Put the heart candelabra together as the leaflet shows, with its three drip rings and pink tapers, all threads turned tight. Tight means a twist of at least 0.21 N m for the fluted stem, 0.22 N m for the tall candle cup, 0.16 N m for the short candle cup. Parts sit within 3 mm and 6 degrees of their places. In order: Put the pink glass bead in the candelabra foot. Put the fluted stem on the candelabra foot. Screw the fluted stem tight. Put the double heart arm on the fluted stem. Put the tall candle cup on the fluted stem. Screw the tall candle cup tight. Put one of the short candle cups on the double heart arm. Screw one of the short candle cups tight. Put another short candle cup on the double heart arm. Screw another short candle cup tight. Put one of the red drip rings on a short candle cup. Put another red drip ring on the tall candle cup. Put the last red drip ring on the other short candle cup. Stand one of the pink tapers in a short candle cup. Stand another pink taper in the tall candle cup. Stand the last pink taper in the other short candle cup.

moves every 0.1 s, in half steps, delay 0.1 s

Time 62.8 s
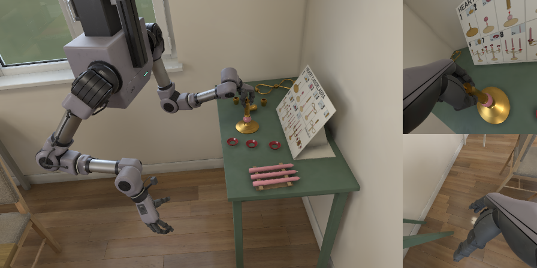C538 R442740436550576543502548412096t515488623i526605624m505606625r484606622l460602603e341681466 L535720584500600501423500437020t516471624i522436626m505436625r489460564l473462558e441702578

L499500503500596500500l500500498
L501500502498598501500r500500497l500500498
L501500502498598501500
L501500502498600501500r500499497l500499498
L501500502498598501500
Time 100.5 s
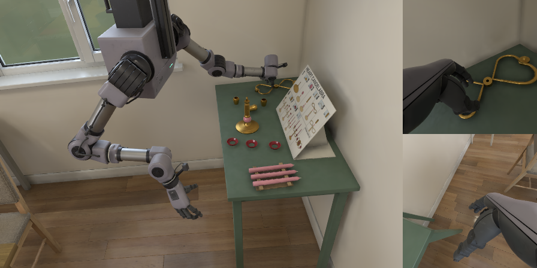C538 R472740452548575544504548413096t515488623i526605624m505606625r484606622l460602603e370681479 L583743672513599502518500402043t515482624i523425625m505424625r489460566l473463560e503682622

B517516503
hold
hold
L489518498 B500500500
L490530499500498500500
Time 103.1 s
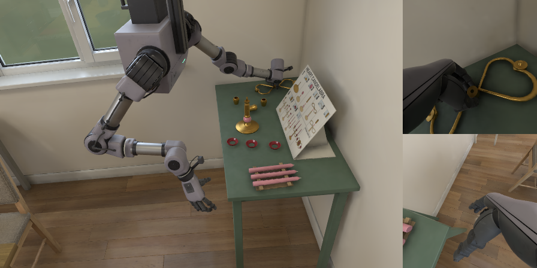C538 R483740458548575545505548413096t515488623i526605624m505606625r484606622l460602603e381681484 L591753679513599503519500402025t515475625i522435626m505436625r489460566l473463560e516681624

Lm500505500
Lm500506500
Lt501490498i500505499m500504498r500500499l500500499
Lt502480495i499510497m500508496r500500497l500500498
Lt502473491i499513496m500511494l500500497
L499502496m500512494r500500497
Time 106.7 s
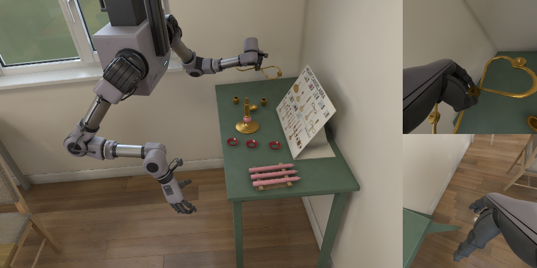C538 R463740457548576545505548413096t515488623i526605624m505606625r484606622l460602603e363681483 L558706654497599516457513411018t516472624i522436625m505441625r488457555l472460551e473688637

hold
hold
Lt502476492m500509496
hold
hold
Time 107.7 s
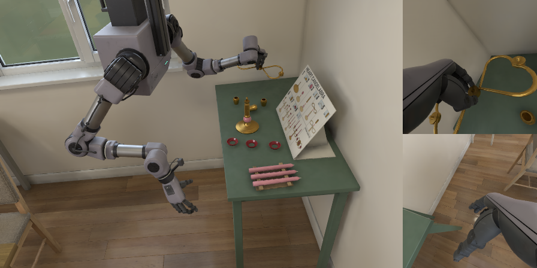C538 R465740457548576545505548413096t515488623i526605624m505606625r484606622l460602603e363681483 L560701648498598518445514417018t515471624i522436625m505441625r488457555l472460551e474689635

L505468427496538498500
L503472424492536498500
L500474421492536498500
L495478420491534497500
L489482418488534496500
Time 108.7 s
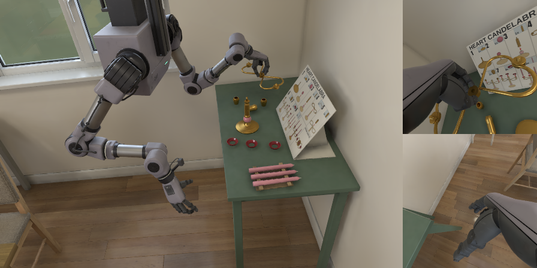C538 R465740457548576545505548413096t515488623i526605624m505606625r484606622l460602603e363681484 L555691606509600500406509466018t515471624i522436625m505441625r488457555l472460551e469699610

L442528426488534503500
L434538433487532506500
L436540444488528508500
L446532459493522507500
L460524472494514506500
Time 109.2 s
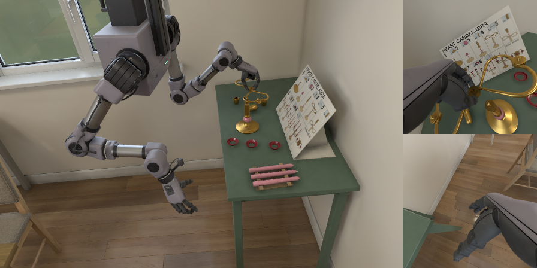C538 R465740457548576545505548413096t515488623i526605624m505606625r484606622l460602603e363681483 L539700588503599489400502493018t515471624i522436625m505441625r488457555l472460551e452703595

L478512485495508503500
hold
L501498502500500500500
hold
hold
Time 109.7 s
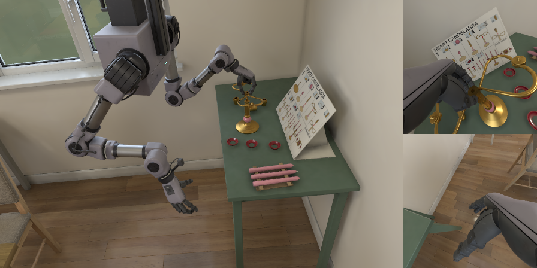C538 R465740457548576545505548413096t515488623i526605624m505606625r484606622l460602603e362681483 L535702585501599487400501498018t515471624i522436625m505441625r488457555l472460551e446703592

L500500500t502477492i499515495
L500502500504502499500
L500506500508504497500
L499508498508506497500
L497510499508506497500
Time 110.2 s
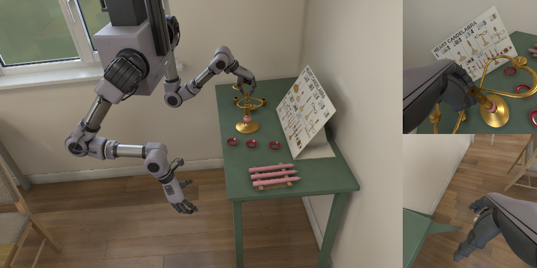C538 R465740457548576545505548413096t515488623i526605624m505606625r484606622l460602603e362681483 L535704585502599490400502500018t515471624i522436625m505441625r488457555l472460551e445703589

L500510500505504497500
L500510500
L501508502
L500510500
L500510500
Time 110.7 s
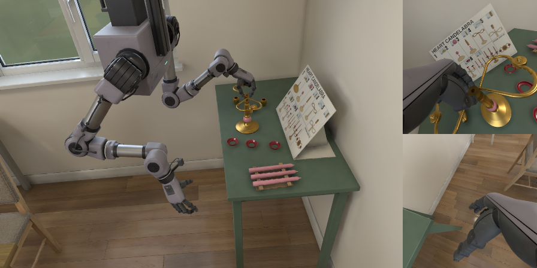C538 R465740457548576545505548413096t515488623i526605624m505606625r484606622l460602603e362681483 L535707585503600493400503503018t515471624i522436625m505441625r488457555l472460551e442703588

L500510500
L500510500
L500498500
hold
hold
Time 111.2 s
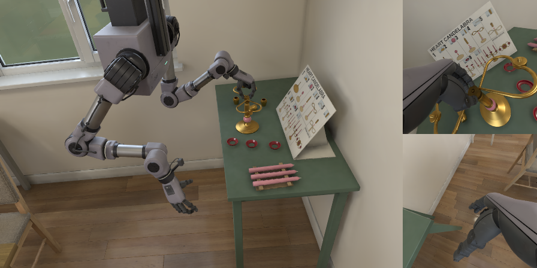C538 R465740457548576545505548413096t515488623i526605624m505606625r484606622l460602603e362681483 L535708585503600493400503503018t515471624i522436625m505441625r488457555l472460551e441703589

hold
hold
hold
hold
L500500500
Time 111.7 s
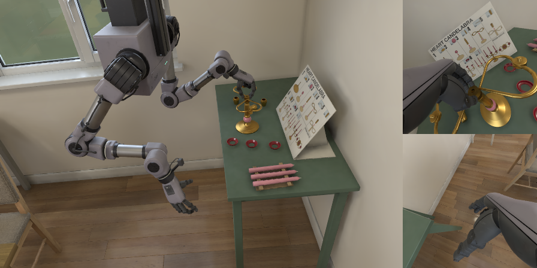C538 R465740457548576545505548413096t515488623i526605624m505606625r484606622l460602603e362681483 L535708585503600493400503503018t515471624i522436625m505441625r488457555l472460551e441703589

L500504500
L500508500
L500510500502500499500
L500508500
L502508499
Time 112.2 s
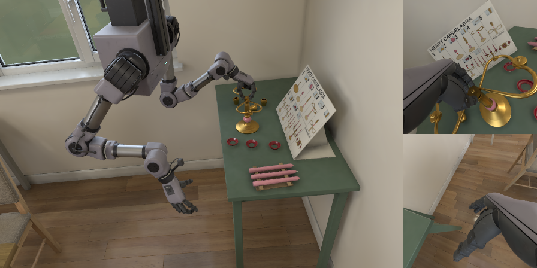C538 R465740457548576545505548413096t515488623i526605624m505606625r484606622l460602603e362681483 L535710585503600494400503503018t515471624i522436625m505441625r488457555l472460551e440702589

L503506501
hold
hold
L500498500t503478493m500508497
L500500500t501489497i499507498m500504498
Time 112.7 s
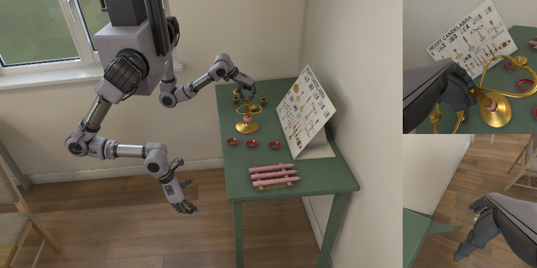C538 R465740457548576545505548413096t515488623i526605624m505606625r484606622l460602603e362681483 L535712585503600494400504503018t515471624i522436625m505441625r488457555l472460551e439702589

Lt500501500i500500501m500500499
Li500499500m500499500
hold
Lt500500499i500499499m500499500
Lt500501500i500499500m500498500
Lt500505500i500495500m500494500r500500501l500500501
Lt500508500i501492500m500486500r500501505l500501504
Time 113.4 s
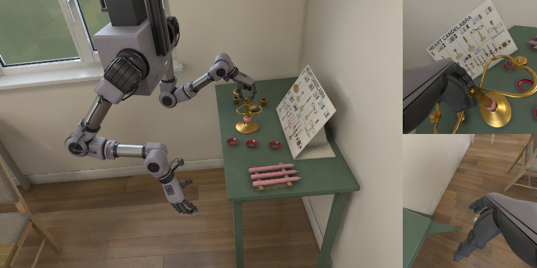C538 R465740457548576545505548413096t515488623i526605624m505606625r484606622l460602603e362681483 L535712585503600494400504503023t514474624i522433625m505439625r488457555l472460551e439702589

Lt500510500i501490500m500486500r500502508l500501504
Li501492500m500489500r500502507l500501505
Li500496500r500501505l500501504
Li500499500l500501504
Lr500500502
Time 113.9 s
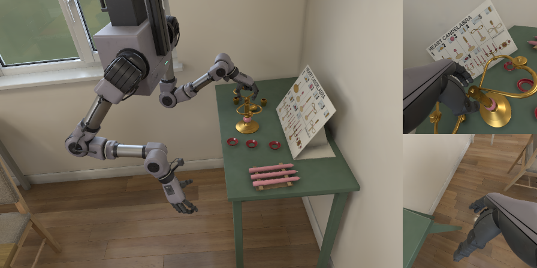C538 R465740457548576545505548413096t515488623i526605624m505606625r484606622l460602603e362681483 L535712585503600494400504503047t514484624i523422625m505423625r489460564l473462557e439702589

hold
hold
L500498500
hold
hold
L500490500
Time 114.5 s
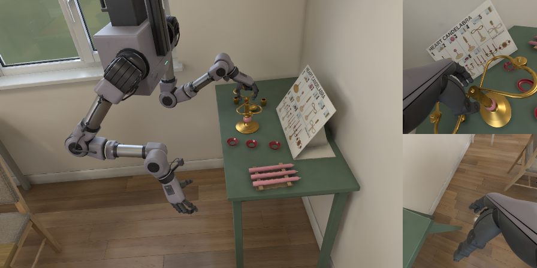C538 R465740457548576545505548413096t515488623i526605624m505606625r484606622l460602603e362681483 L535711585503600494400504503048t514485624i523422625m505422625r489460566l473462559e439702589

L500476500
L507462503503502501500
L513454506504506499500
L532458508509514496500
L552474509516520495500
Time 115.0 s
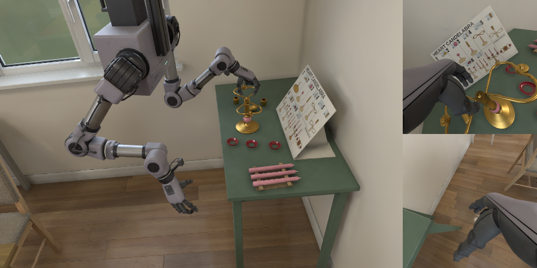C538 R465740457548576545505548413096t515488623i526605624m505606625r484606622l460602603e362681483 L537703586504600496400504506048t514485624i523422625m505422625r489460566l473462559e445703588

L568488512519526497500
L576496517521530496500
L574500521519532497500
L563506519517530501500
L553514515513530506500
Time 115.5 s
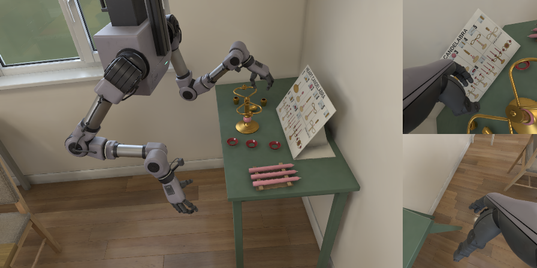C538 R465740457548575545505548413096t515488623i526605624m505606625r484606622l460602603e362681483 L556701591507599512405503532048t514485624i523422625m505422625r489460566l473462559e464701600

L545522514508532509500
L532530512505532511500
L521536510503532515500
L511540509499530517500
L507544514498530518500
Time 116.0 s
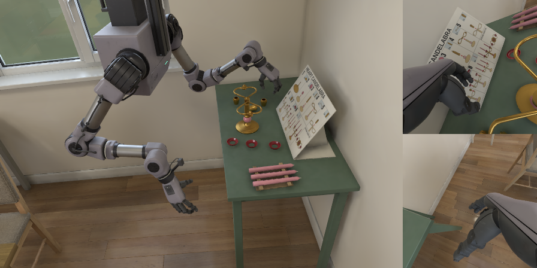C538 R465740457548575545505548413096t515488623i526605624m505606625r484606622l460602603e362681483 L565708594501599517419491558048t514485624i523422625m505422625r489460566l473462559e476697612

L508544526495530518500
L511546538495532518500
L512546554495532515500
L510546570496532512500
L501544574493532512500
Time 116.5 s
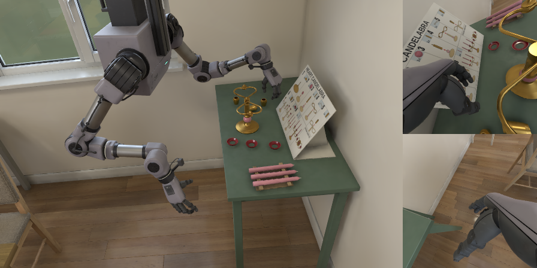C538 R465740457548575545505548413096t515488623i526605624m505606625r484606622l460602603e362681483 L567721604490598515442482580048t514485624i523422625m505422625r489460566l473462559e482690625

L487546571491530511500
L470550560486528512500
L455548541484526513500
L444546527480524513500
L437544517477522513500
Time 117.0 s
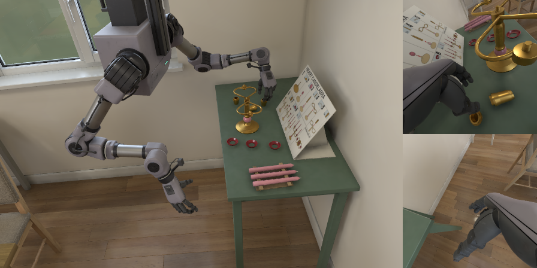C538 R465740457548575545505548413096t515488623i526605624m505606625r484606622l460602603e362681483 L559733619482598508468487594048t514485624i523422625m505422625r489460566l473462559e483683638

L441538513477518513500
L454526506482512509500
L472514502490508507500
L488506501
L498500501498500501500
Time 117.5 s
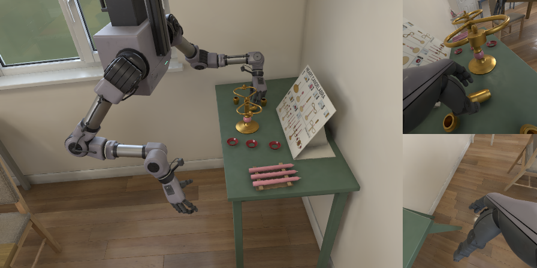C538 R465740457548576545505548413096t515488623i526605624m505606625r484606622l460602603e362681483 L547741621475597496481499598048t514485624i523422625m505422625r489460566l473462559e479681643

L500500500
hold
L499510498
L497522499
L497534499
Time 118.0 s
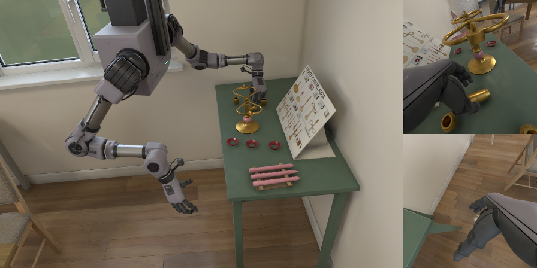C538 R465740457548576545505548413096t515488623i526605624m505606625r484606622l460602603e362681483 L547742621474597495480500598048t514485624i523422625m505422625r489460566l473462559e479681643

L494542499
L496538498
L497530499
L497520499
hold
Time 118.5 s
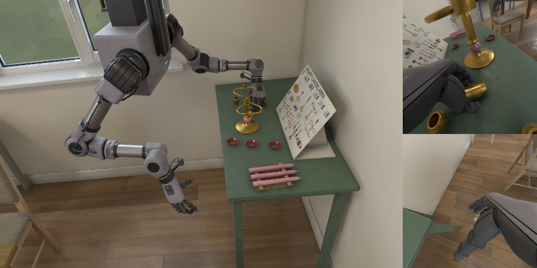C538 R465740457548576545505548413096t515488623i526605624m505606625r484606622l460602603e362681483 L546751621474596495480500598048t514485624i523422625m505422625r489460566l473462559e480684638

hold
hold
Lt501498501i500502500m500502500
Lt501495501i500505500m500505500
Lm500505500
Lt500495500i500505500m500505500
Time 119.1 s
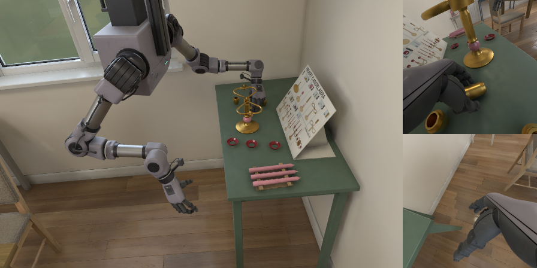C538 R465740457548576545505548413096t515488623i526605624m505606625r484606622l460602603e362681483 L546752621474597495480500598042t515482625i523425625m505425625r489460566l473462559e479684638

Lt500495500i500505500m500505500
Lt500495500i500505500m500505500
Lt500495500i500505500m500505500
Lt500500499i500505500m500505500
Li500505500m500500499
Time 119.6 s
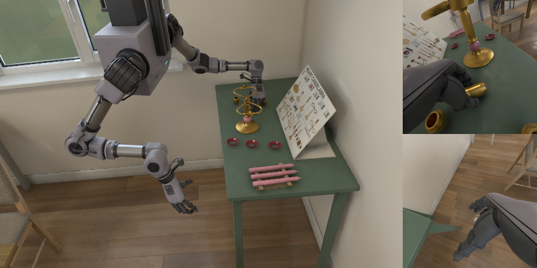C538 R465740457548576545505548413096t515488623i526605624m505606625r484606622l460602603e362681483 L545752621474597495480500598030t515477625i522432625m505431626r489460566l473462559e479684638

Lt500493499i500502500m500503499
Lt501482497i500504499m500506498r500500498l500500498
Lt502475494i499508497m500510497r500500497
L502496499t502475492i499511496m500512495l500500497
L502482499t502476492i499512496m500513495r500500497
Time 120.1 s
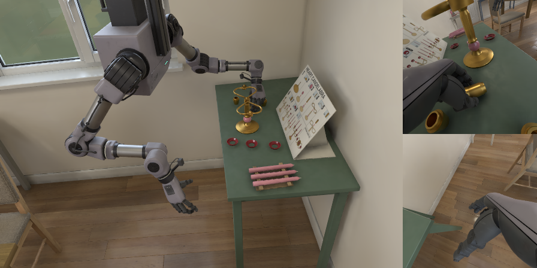C538 R465740457548576545505548413096t515488623i526605624m505606625r484606622l460602603e362681483 L545752621474597495480500598027t515474625i522433625m505432626r489460564l473462557e479684638

L504466502501500497500r500500497l500500498
L514450510504498495500l500500498
L527440516508498490500t503476493r500500497l500500498
L544434523512498482500
L558436529515496476500r500499497l500499498
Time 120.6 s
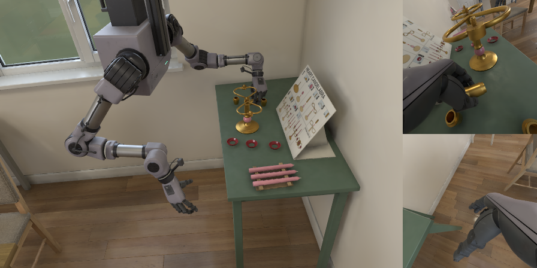C538 R465740457548575545505548413096t515488623i526605624m505606625r484606622l460602603e362681483 L550740623480598499479497598027t515474624i522434625m505432625r489460559l473462554e478681643

L564436532517494472500
L564436527518496469500
L562436521517496467500r500499499l500499499
L559440514515496468500
L555444504512494468500
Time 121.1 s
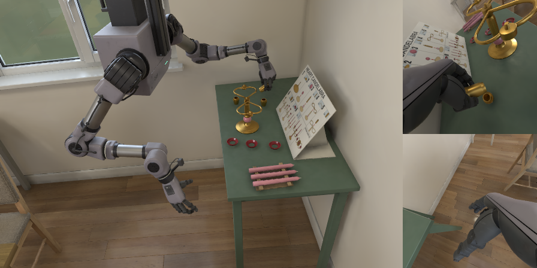C538 R465740457548576545505548413096t515488623i526605624m505606625r484606622l460602603e362681483 L567724631507599514473488595027t515474624i522434625m505432625r488458557l472461552e480676649

L552448495511494466500
L546456486510496467500
L541464475507496467500
L538468463506494465500
L532474455503494465500
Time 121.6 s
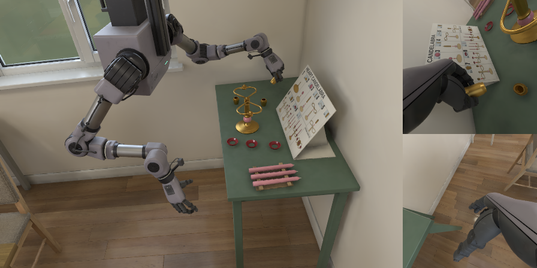C538 R465740457548576545505548413096t515488623i526605624m505606625r484606622l460602603e362681483 L581711628534591524464489593027t515474624i522434625m505432625r488458556l472460552e480676649

L529478445503496465500
L524478441505496463500
L517476443506494465500
L514476448507492467500
L514474455509490470500
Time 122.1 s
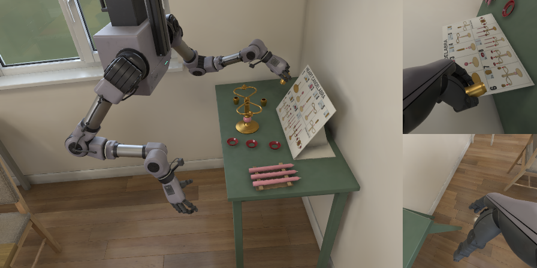C538 R465740457548576545505548413096t515488623i526605624m505606625r484606622l460602603e363681484 L589704614560574530457498590027t515474624i522434625m505432625r488458556l472460552e476687637

L513474465512490471500
L513476472513492470500
L512482478515492471500
L511492483516494473500
L511498483516496473500
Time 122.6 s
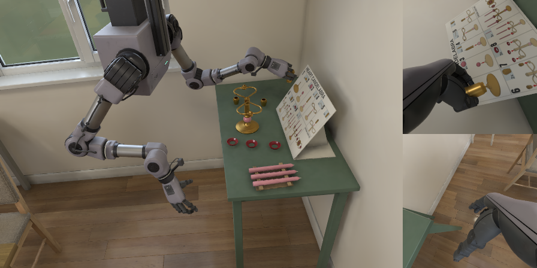C538 R465740457548576545505548413096t515488623i526605624m505606625r484606622l460602603e363681484 L593698606574552543450500586027t515474624i522434625m505432625r488458556l472460552e472696618

L507502486512498478500
L504504488509498485500
L503502493
L501500497501500497500
hold
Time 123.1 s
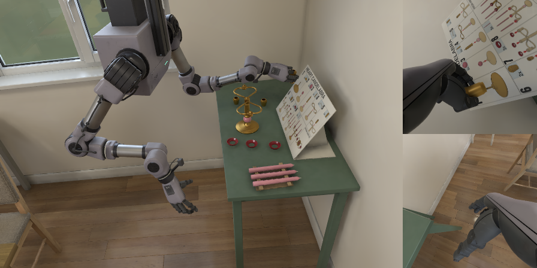C538 R465740457548576545505548413096t515488623i526605624m505606625r484606622l460602603e363681483 L595698604579537548448500586027t515474624i522434625m505432625r488458556l472460552e468699609

hold
B499499500
B494496500
B484490500
B472483500
